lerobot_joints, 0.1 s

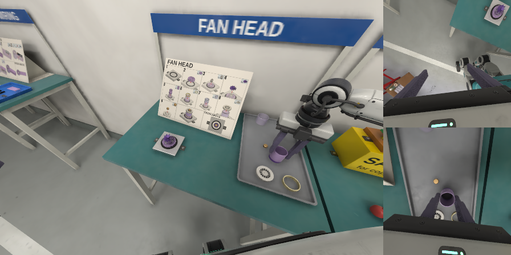R joints 88 83 -91 115 -92 87 -108, 372 -405 848, 0 0 -100, -64 -77 0, 47. L joints 9 122 17 117 131 -96 32, 304 356 1085, 0 0 -100, 0 -100 0, 128. Torso joints 300. Base. Head -10 45. Camera 150 -14 1271, 70 -12 -71, -17 -99 0
{"right_j1.pos": 88.0, "right_j2.pos": 83.1, "right_j3.pos": -91.2, "right_j4.pos": 114.9, "right_j5.pos": -91.5, "right_j6.pos": 87.2, "right_j7.pos": -108.2, "right_grip.pos": 37, "left_j1.pos": 8.6, "left_j2.pos": 122.4, "left_j3.pos": 17.5, "left_j4.pos": 116.6, "left_j5.pos": 130.9, "left_j6.pos": -96.5, "left_j7.pos": 31.7, "left_grip.pos": 100, "t1.pos": 299.6, "forward.pos": 0.0, "left.pos": 0.0, "turn_left.pos": 0.0, "pan.pos": -9.9, "tilt.pos": 45.0}

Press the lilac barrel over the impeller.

{"right_j1.pos": 88.0, "right_j2.pos": 83.1, "right_j3.pos": -91.2, "right_j4.pos": 114.8, "right_j5.pos": -91.5, "right_j6.pos": 87.1, "right_j7.pos": -108.3, "right_grip.pos": 27, "left_j1.pos": 8.6, "left_j2.pos": 122.4, "left_j3.pos": 17.5, "left_j4.pos": 116.6, "left_j5.pos": 130.9, "left_j6.pos": -96.5, "left_j7.pos": 31.7, "left_grip.pos": 100, "t1.pos": 299.6, "forward.pos": 0.0, "left.pos": 0.0, "turn_left.pos": 0.0, "pan.pos": -9.9, "tilt.pos": 45.0}
